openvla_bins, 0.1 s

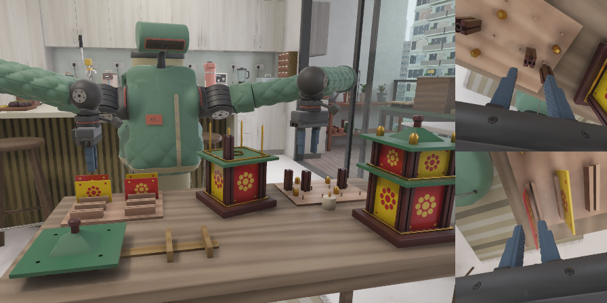R -400 45 955, -1 98 21, 17 21 -96, 20. L 247 -5 1001, -1 98 22, -89 9 -44, 38. Camera 1115, 1 -98 -22

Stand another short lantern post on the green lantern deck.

128 128 128 128 128 128 46 129 136 129 128 128 128 89
